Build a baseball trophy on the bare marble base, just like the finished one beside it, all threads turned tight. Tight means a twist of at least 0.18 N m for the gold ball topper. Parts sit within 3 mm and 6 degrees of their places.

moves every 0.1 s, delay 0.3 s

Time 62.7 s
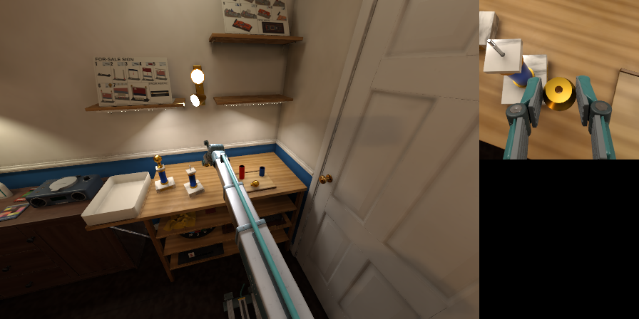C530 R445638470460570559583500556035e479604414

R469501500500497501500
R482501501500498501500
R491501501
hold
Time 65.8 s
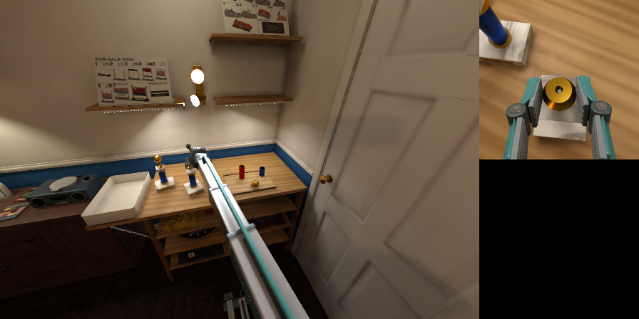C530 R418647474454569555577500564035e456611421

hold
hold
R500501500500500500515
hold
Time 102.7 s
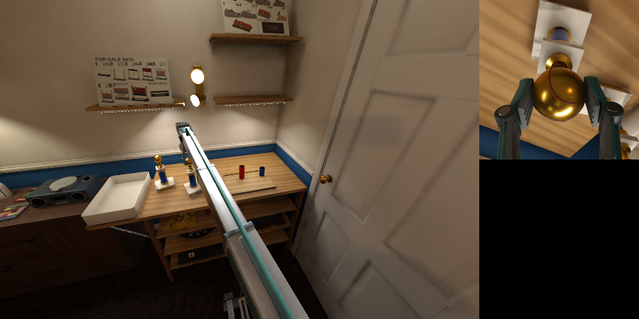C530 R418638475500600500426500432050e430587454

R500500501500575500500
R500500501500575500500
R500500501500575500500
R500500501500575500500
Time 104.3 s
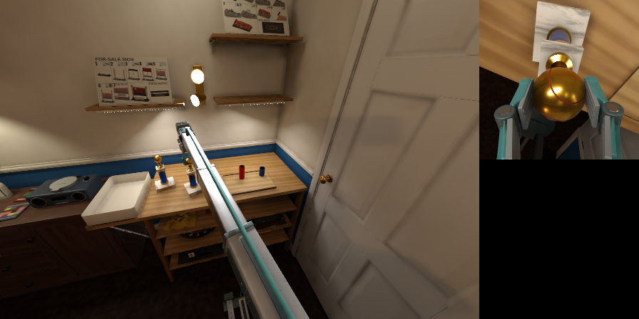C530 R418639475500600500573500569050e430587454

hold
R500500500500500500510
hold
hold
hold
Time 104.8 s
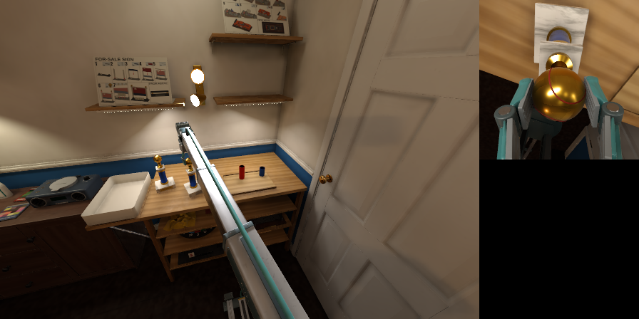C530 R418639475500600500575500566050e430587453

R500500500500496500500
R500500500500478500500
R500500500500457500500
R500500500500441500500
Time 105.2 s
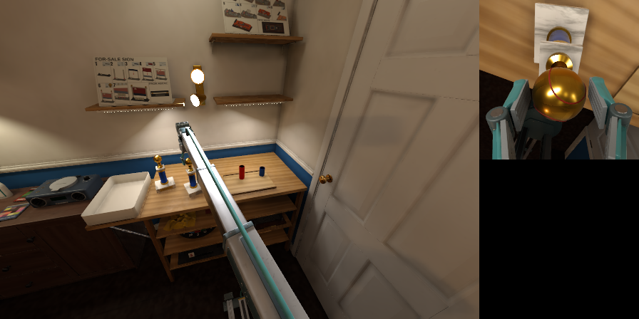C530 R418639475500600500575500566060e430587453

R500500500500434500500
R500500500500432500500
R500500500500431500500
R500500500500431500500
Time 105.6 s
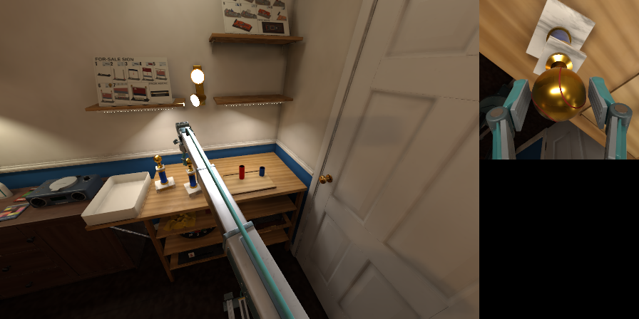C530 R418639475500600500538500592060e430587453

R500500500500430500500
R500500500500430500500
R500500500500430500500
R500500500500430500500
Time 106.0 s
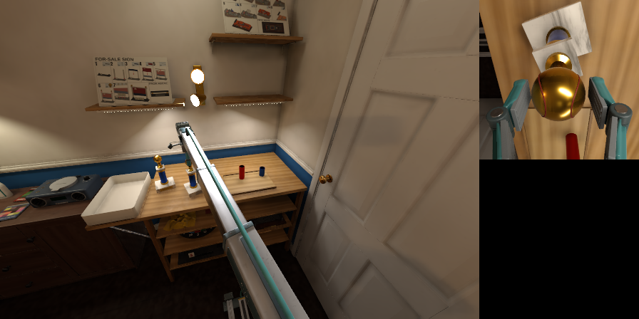C530 R418638475500600500463500593060e430587454

R500500500500431500500
R500500500500431500500
R500500500500431500500
R500500500500430500500
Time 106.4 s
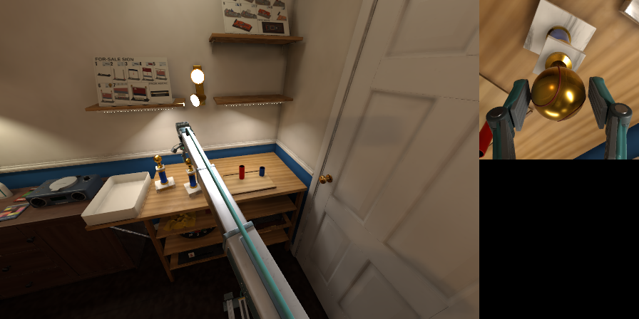C530 R418638475500600500408500540060e430587454

R500500500500430500500
R500500500500430500500
R500500500500430500500
R500500500500431500500
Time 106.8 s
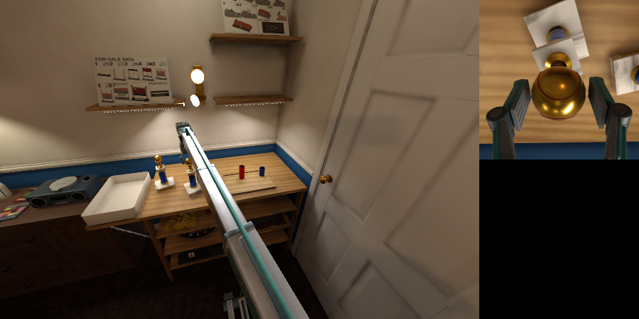C530 R418638475500600500407500464060e430587454

R500500500500431500500
R500500500500431500500
R500500500500430500500
R500500500500430500500
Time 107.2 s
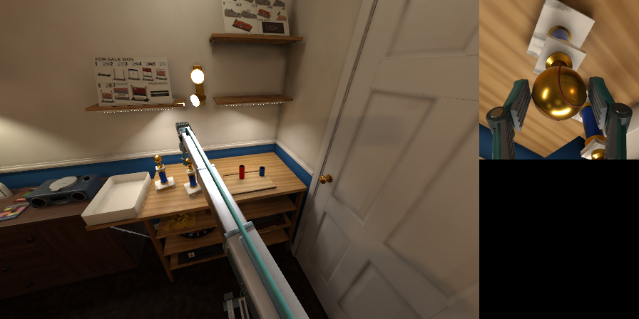C530 R418638475500600500459500409060e430587454

R500500500500434500500
R500500500500452500500
R500500500500473500500
hold
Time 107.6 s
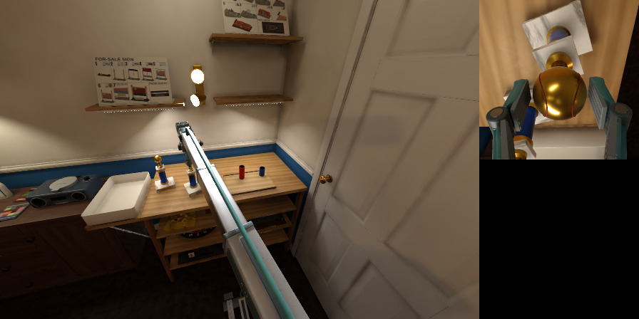C530 R418638475500600500534499406060e429587454

R500500500500497500460
R500500500500499500460
R500500500500500500460
hold
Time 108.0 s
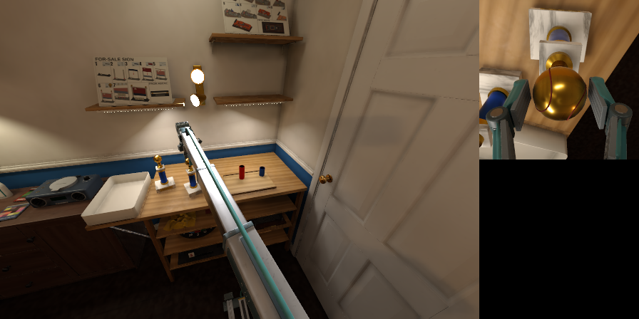C530 R418638475500600500563499422060e429587454

R500500500500500500460
R500501501500500500490
R500501501500504500490
R500501501501521500490
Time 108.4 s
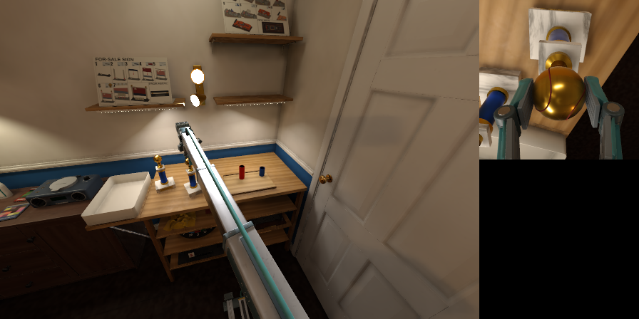C530 R418638475501600499563499422050e429587454

R500501501501541500500
R500501501501557500500
R500501501501564500500
R500501501501567500500
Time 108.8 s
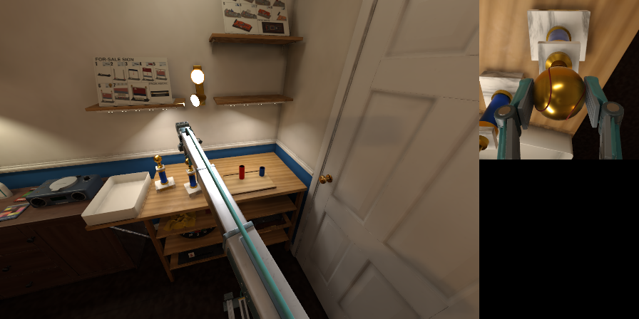C530 R418638475501600499554499416050e429587454

R500501501501568500500
R500501501501568500500
R500501501501568500500
R500501501501568500500
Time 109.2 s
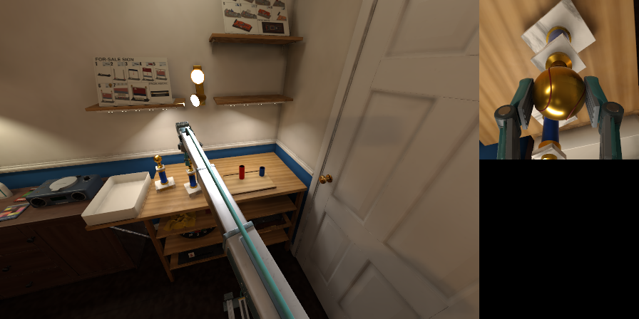C530 R418638475500600499486499401050e429587454

R500501501501568500500
R500501501501568499500
R500501500500568499500
R500501500500568499500
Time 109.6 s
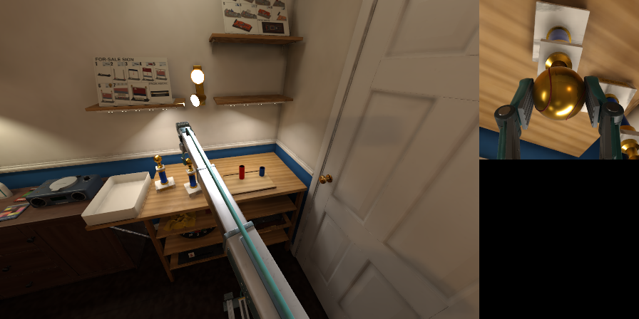C530 R418638475500600499422499438050e430587454

R500501500500568499500
R500501501500568499500
R500501501500568499500
R500501501500568499500
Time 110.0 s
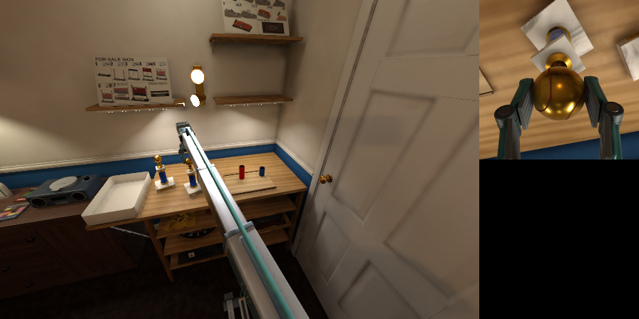C530 R418638475499600500400500509050e430587454

R500501501500567499500
R500501500499563499500
R500501500499558500500
R500501500499550500500
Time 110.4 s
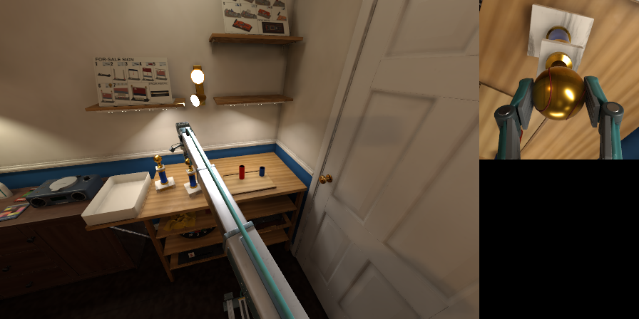C530 R418639475500600500434500575050e430587454

R500501501499542500500
R500501501499529500500
hold
hold
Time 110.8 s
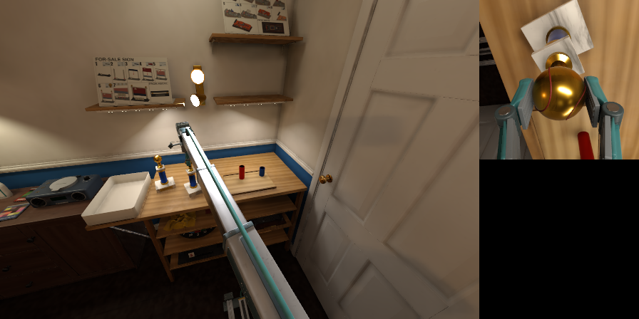C530 R418639475500600500490500599050e430587453

hold
hold
hold
R500501500500502500518
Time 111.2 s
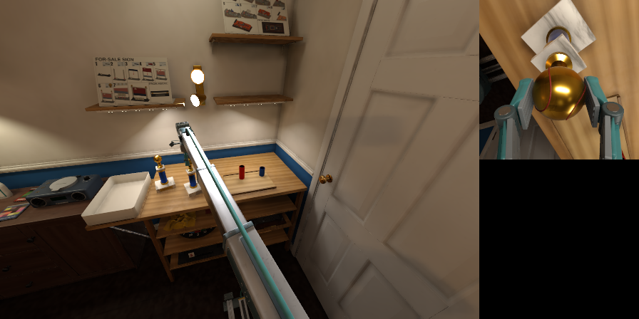C530 R418639475500600500508500600050e430587454

hold
hold
R500500500
hold
hold
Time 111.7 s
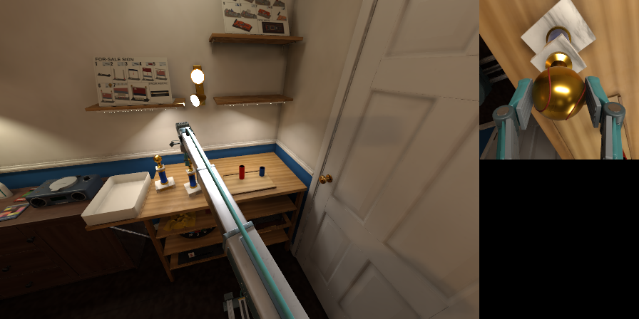C530 R418639475500600500509500600056e430587453

R500494500
R500485500
R502471497502500501500
R505459492506499503500
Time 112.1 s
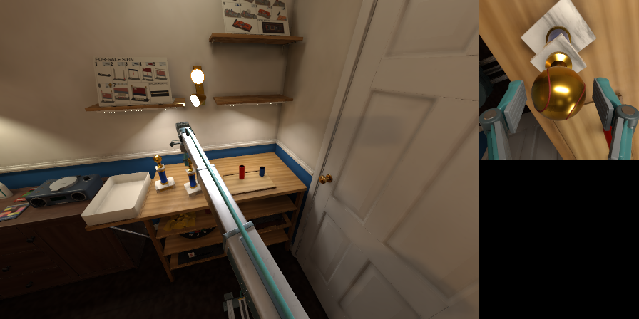C530 R418639475500600500510500600068e430587453

R510455481511499506500
R517459468516499509500
R523471457519499511500
R527482451521499512500
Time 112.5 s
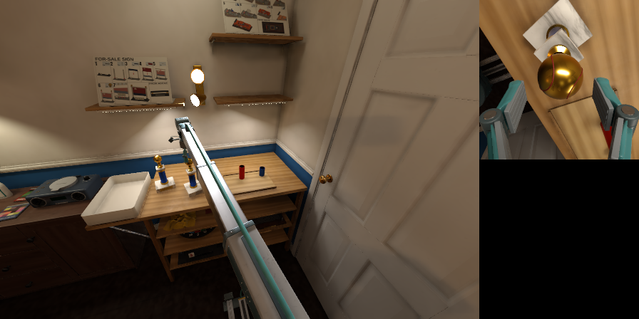C530 R419629474498600504509497600068e431580452

R528489449522500512500
R529492448521500511500
R526492453518500509500
R521493461513499507500
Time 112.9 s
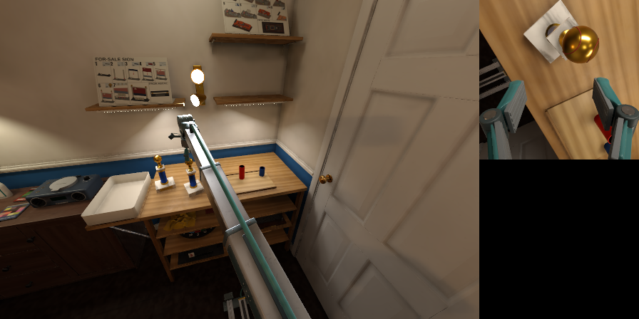C530 R426620460486596524510477597068e443573430

R514495474
R508498487503500502500
R503499495
hold
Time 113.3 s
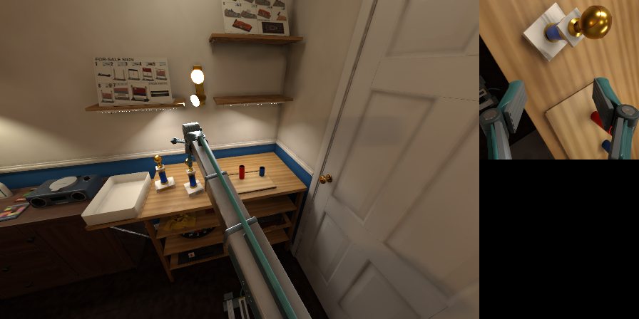C530 R434617446477588542513460591068e457576403

hold
hold
hold
hold
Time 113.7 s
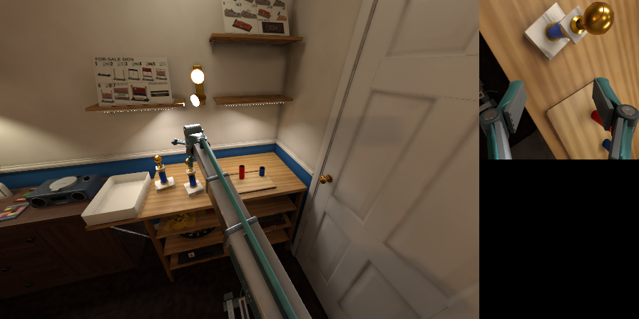C530 R435617443476587544513459590068e460576398

hold
hold
hold
hold
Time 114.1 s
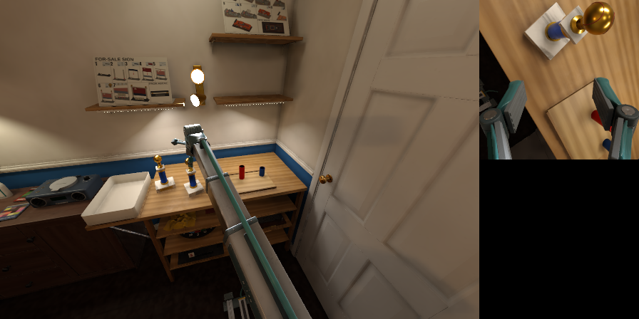C530 R435617443476587543513459590068e460576398

hold
hold
hold
hold
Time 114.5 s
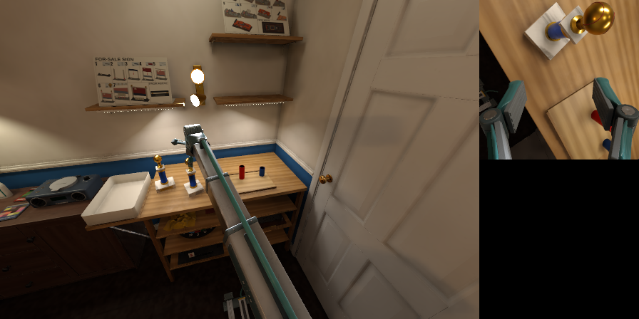C530 R435617443476587543513459590068e460576398

done
